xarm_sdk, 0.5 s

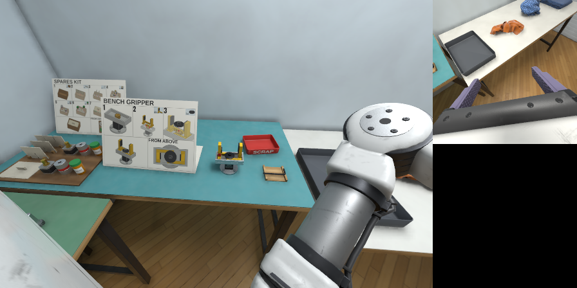R 484 -395 1121, 77 -18 -61, -12 -98 13, 110. Base. Camera 246 41 1388, 70 38 -61, 48 -88 0
arm.set_servo_cartesian([484.4, -395.3, 1120.6, 167.7, -51.5, 2.7])
arm.set_gripper_position(850)
base.move(0.0, 0.0, 0.0)

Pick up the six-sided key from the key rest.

arm.set_servo_cartesian([495.1, -401.3, 1122.0, 162.4, -51.4, 6.8])
